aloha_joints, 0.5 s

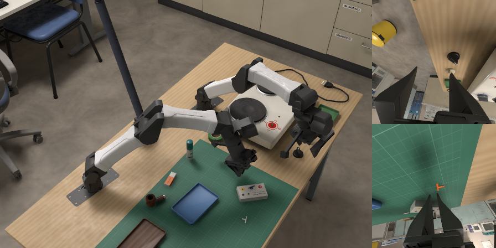R joints 52 51 55 52 111 45, 421 106 23, 50 6 -86, -5 100 4, 14. L joints 3 49 40 80 117 77, 562 314 98, 19 45 -87, -97 24 -9, 75. Camera 966 -694 1212, -51 50 -70, 71 71 -2
[0.052, 0.858, 0.692, 1.399, 2.046, 1.351, 1.00, 0.902, 0.890, 0.957, 0.900, 1.930, 0.786, 0.19]

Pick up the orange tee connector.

[0.052, 0.858, 0.692, 1.399, 2.046, 1.351, 1.00, 0.903, 0.858, 1.060, 0.770, 1.898, 0.842, 0.19]
